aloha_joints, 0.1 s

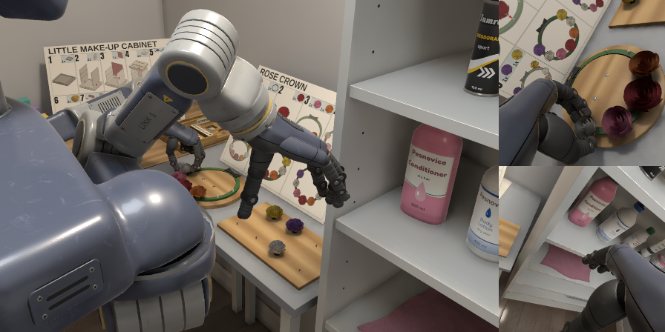R joints -62 97 23 127 -112 -111 -49, 300 -210 337, 0 0 -100, 91 -42 0, 96, tips 15 -12 123, 21 106 124, 4 106 125, -13 107 122, -28 104 102. L joints 49 70 -66 45 89 -70 -57, 622 373 45, 0 0 -100, -72 70 0, 27, tips 15 -24 124, 25 -65 125, 6 -66 125, -11 -43 56, -22 -41 51. Torso joints 521. Base. Camera -132 -530 678, 66 59 -48, 67 -75 0
[0.856, 1.226, -1.145, 0.793, 1.561, -1.229, -1.003, 0.28, 0.015, -0.024, 0.124, 0.025, -0.065, 0.125, 0.006, -0.066, 0.125, -0.011, -0.043, 0.056, -0.022, -0.041, 0.051, -1.088, 1.694, 0.396, 2.216, -1.963, -1.936, -0.847, 1.00, 0.015, -0.012, 0.123, 0.021, 0.106, 0.124, 0.004, 0.106, 0.125, -0.013, 0.107, 0.122, -0.028, 0.104, 0.102, 0.521, 0.000, 0.000, 0.000]

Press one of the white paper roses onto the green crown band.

[0.853, 1.225, -1.144, 0.790, 1.561, -1.228, -1.005, 0.14, 0.016, -0.024, 0.124, 0.025, -0.064, 0.125, 0.006, -0.065, 0.125, -0.011, -0.043, 0.056, -0.022, -0.041, 0.051, -1.088, 1.694, 0.396, 2.216, -1.963, -1.936, -0.847, 1.00, 0.015, -0.012, 0.123, 0.021, 0.106, 0.124, 0.004, 0.106, 0.125, -0.013, 0.107, 0.122, -0.028, 0.104, 0.102, 0.521, 0.000, 0.000, 0.000]
